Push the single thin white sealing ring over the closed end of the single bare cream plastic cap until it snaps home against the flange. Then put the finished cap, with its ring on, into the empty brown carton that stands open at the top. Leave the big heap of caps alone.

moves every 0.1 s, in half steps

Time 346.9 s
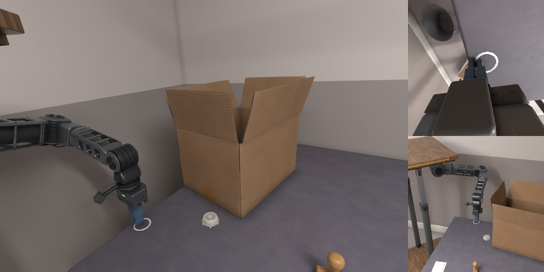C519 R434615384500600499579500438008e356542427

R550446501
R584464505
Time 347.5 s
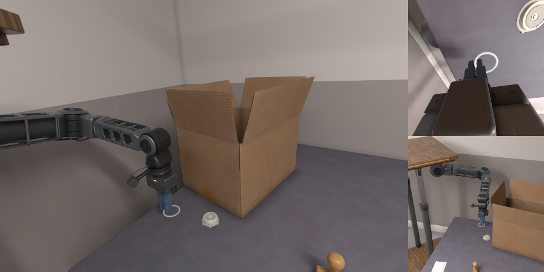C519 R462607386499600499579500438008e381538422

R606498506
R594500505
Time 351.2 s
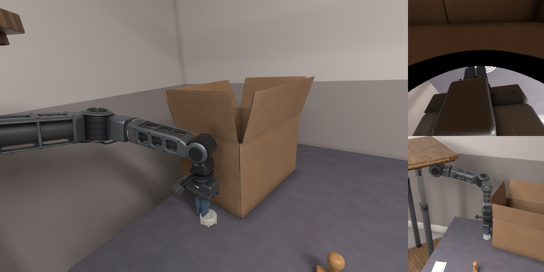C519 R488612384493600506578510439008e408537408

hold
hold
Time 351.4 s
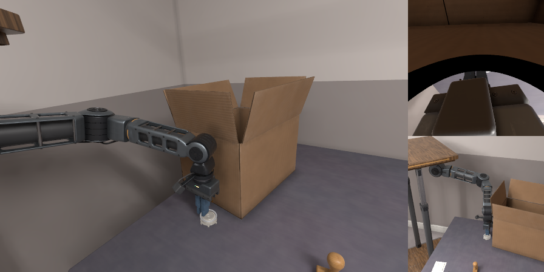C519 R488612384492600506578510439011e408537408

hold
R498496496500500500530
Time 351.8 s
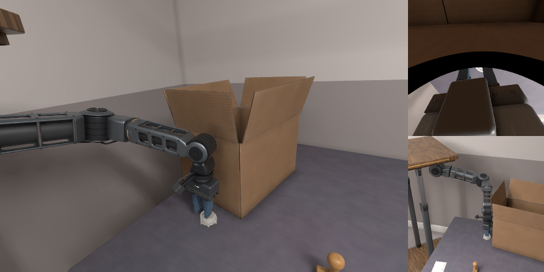C519 R488612383494600505578508438035e408537408

R513490489493498490500
R513496487493500490500
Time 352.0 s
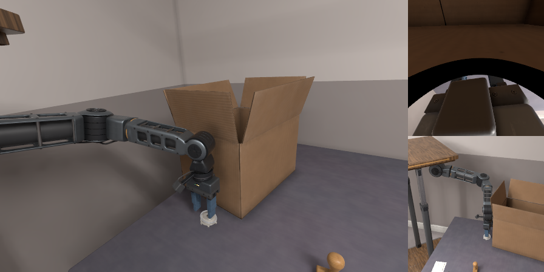C519 R490611382497600502579503439048e407538409

R513500487
R511500489
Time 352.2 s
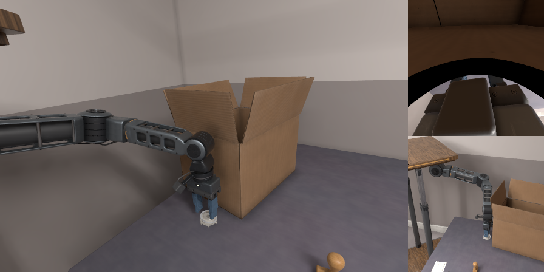C519 R491611381500600500579500439048e406539409

R509500490
R502500496
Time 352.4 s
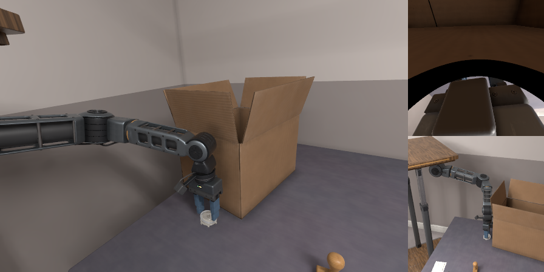C519 R493612380500600500579500439048e408539408

hold
hold
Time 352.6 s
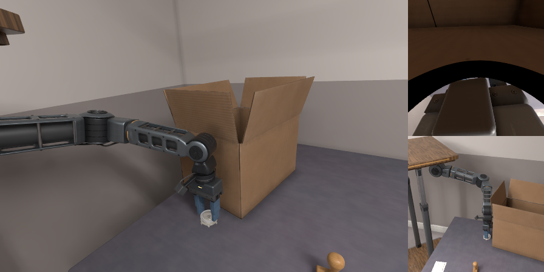C519 R493612380500600500579500439048e408539408

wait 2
R500496498
R502496496
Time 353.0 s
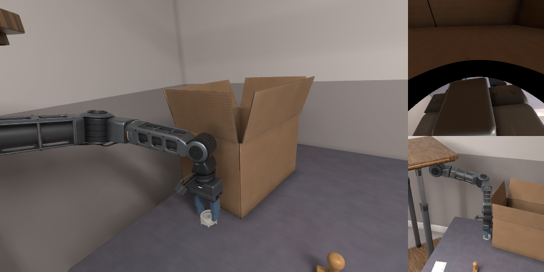C519 R493612380500600500579500439048e408539408

hold
hold
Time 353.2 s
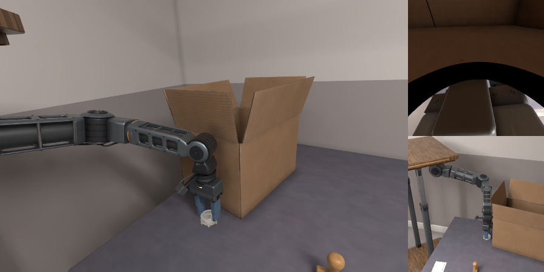C519 R493612380500600500579500439048e408539407

hold
R498502498
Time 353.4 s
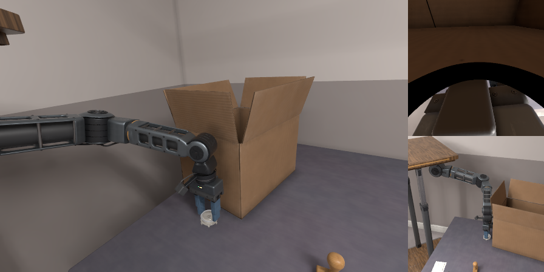C519 R493612380500600500579500439048e408539407

R496508498
R496512500
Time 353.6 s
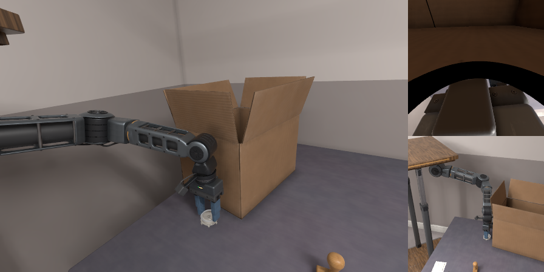C519 R493612380500600500579500439047e408539407

R496518500
R496522498
R496526498
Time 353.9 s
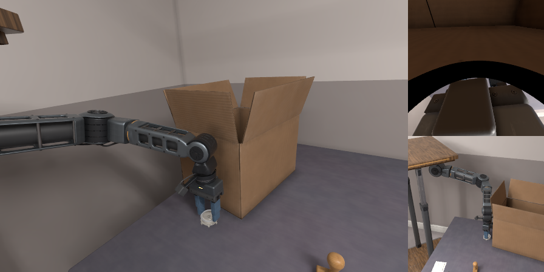C519 R493612380500600500579500439047e408539407

R496532498e494526498
R496536498
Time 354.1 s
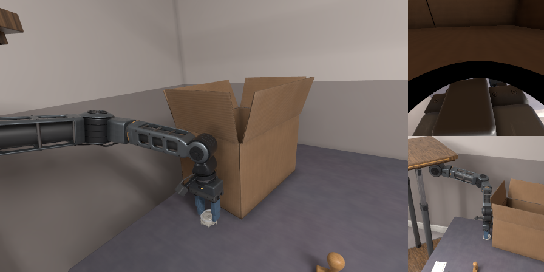C519 R493612380500600500579500439047e408540407

R496540498
R496544498
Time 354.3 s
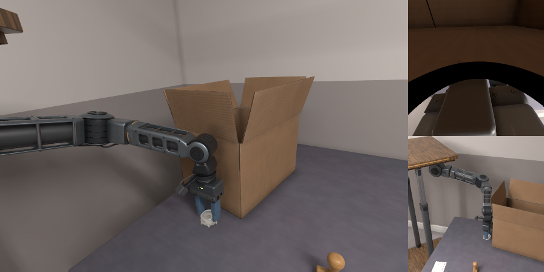C519 R493612380500600500579501439047e408540407

hold
hold
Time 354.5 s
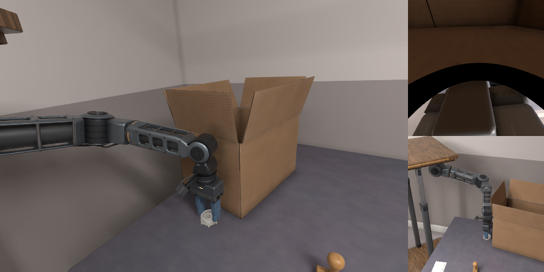C519 R493612380499600500579501439047e409540407

R496528498
R496514498
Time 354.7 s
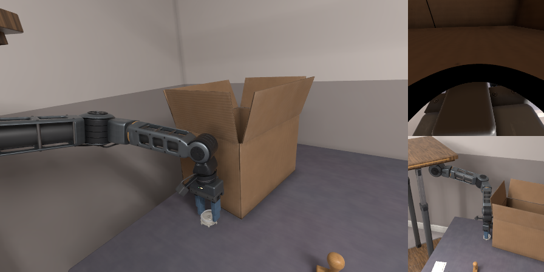C519 R493612380499600500579501439047e409540407

R496506498
R496502498
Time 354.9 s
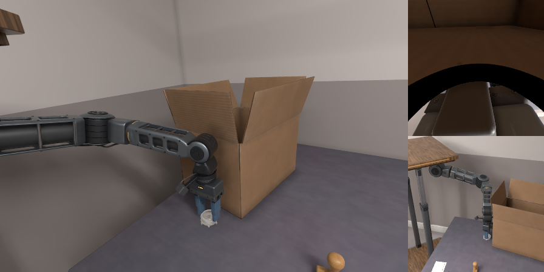C519 R493612380500600500579500439047e408540407

R494502498
hold
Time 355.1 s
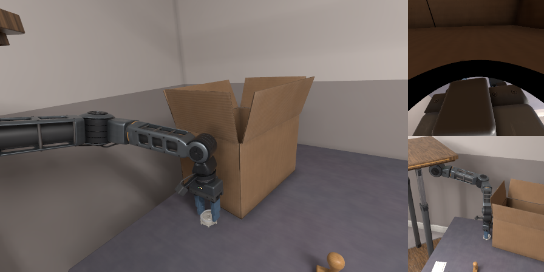C519 R493612380500600500579500439047e408540408

R494504498
R494504498
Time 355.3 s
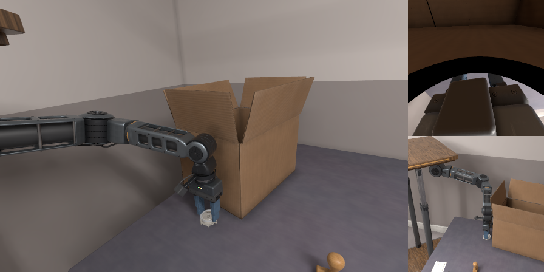C519 R492612380500600500579500439047e408540408

R494506498
hold
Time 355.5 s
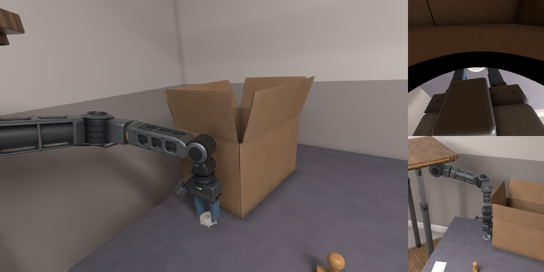C519 R492613380500600500579500439048e407540408

hold
hold
hold
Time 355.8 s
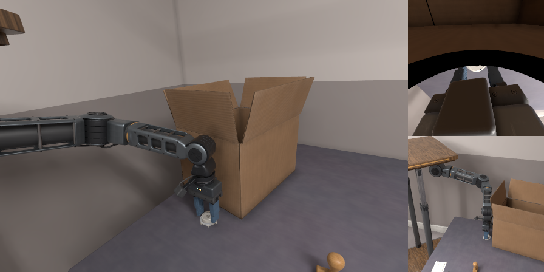C519 R492614380500600500579500439048e407540408

R502498500
R502504500
